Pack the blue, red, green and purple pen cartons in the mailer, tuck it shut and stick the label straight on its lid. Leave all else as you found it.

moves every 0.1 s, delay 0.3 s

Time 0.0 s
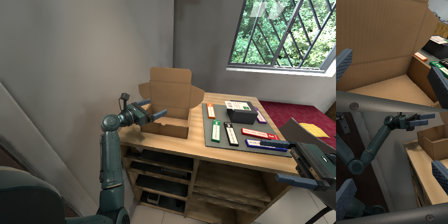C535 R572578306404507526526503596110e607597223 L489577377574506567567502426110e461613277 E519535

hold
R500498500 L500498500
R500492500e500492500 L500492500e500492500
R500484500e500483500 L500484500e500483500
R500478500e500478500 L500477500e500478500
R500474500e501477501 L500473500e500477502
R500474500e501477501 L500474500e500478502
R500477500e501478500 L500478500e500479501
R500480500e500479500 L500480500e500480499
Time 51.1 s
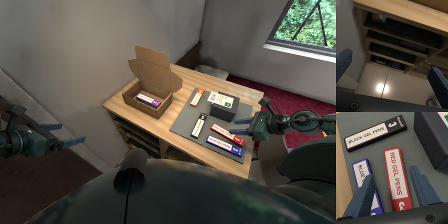C550 R569613324447573543563499578050e630521255 L413599313532570563589500455110e388589209 E488550

R511500494501500501500
R507500496
hold
hold
hold
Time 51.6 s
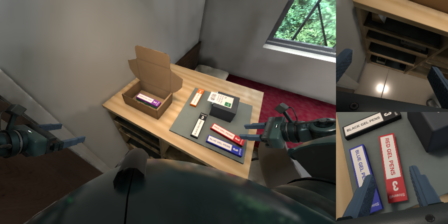C550 R578613319445571545563500577050e630522245 L413599313532570563589500455110e388589209 E488550

R495506503
R490513506
R484520510500499500500
R482523512
R482522512
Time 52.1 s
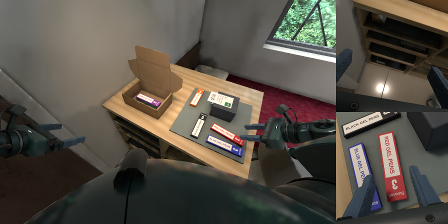C550 R577615320445571545563500577050e631523245 L413599313532570563589500455110e388589209 E488550

R485519511
R489515509
R491511507
R495506504500500500500
hold
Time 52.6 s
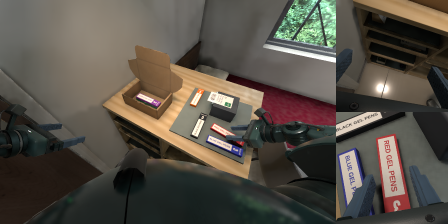C550 R569625325445571544563500578050e631532258 L413599313532570563589500455110e388589209 E488550

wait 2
R500500500500500500496
hold
R500500500500500500496
R500500500500500500496
hold
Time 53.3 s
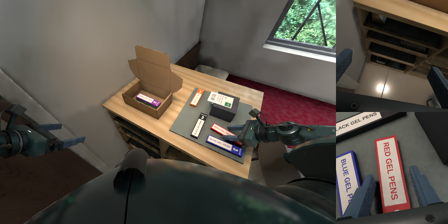C550 R567628327445571544563500578049e630535262 L413599313532570563589500455110e388589209 E488550

R500500500500500500496
hold
R500500500500500500496
hold
R500500500500500500496
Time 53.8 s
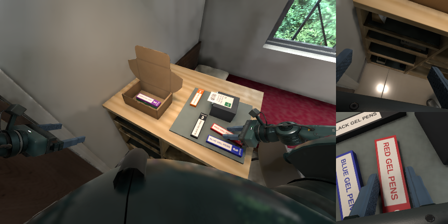C550 R567628327445571544563500578038e630535262 L413599313532570563589500455110e388589209 E488550

hold
R500500500500500500496
R500495500
R500485500
R495481501
R488484504500499500500
R482489507
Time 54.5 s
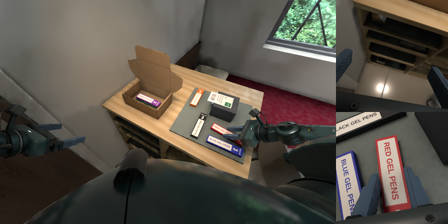C550 R567627327445571544563500578035e630534261 L413599313532570563589500455110e388589209 E488550

R480490508500499500500
R477490508500499500500
R470489511500499500500
R463489514500499500500
R458489517500498500500
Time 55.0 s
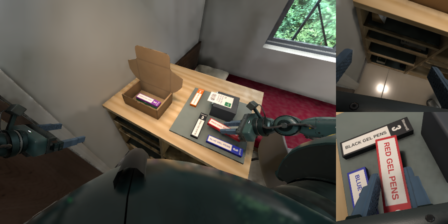C550 R561619329444571543561500579035e630531263 L413599313532570563589500455110e388589209 E488550

R454488518
R451487519500498500500
R449487519500497500500
R450487519
R451488518501498500500
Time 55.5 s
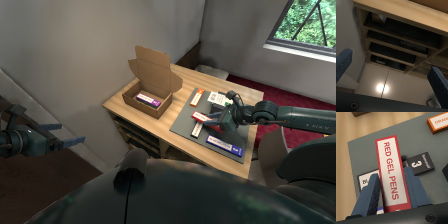C550 R541614337443571542559500581035e627547270 L413599313532570563589500455110e388589209 E488550

R450488519501498500500
R451489520500497500500
R452489522
R452491524500498500500
R453494526
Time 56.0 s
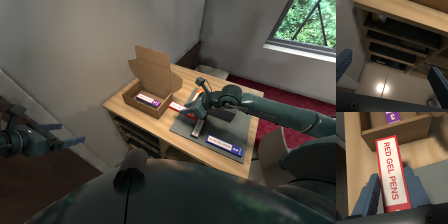C550 R515607348442571540556500583035e611570287 L413599313532570563589500455110e388589209 E488550

R455496529501499500500
R457499533
R460503536
R464504536500500501500
R470505532
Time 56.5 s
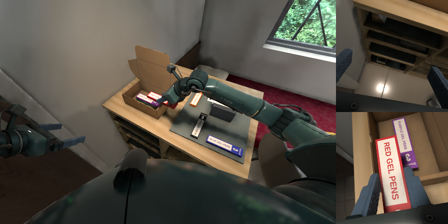C550 R490603361440571537553500585035e587577304 L413599313532570563589500455110e388589209 E488550

R478503525
R486503517
R493501510
hold
hold
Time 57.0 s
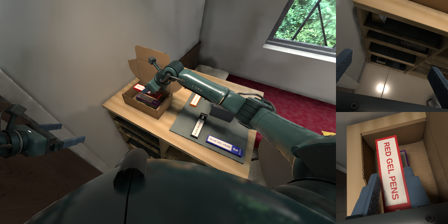C550 R472605378440571537552500585035e565575313 L413599313532570563589500455110e388589209 E488550

hold
hold
R502508502
R503516503
R502524503
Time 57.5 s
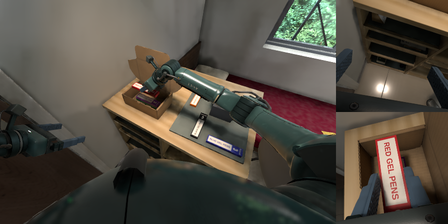C550 R470605380440571537553500585035e562574314 L413599313532570563589500455110e388589209 E488550

R501527503
R501525502
R501521500
R500516500
R500512500
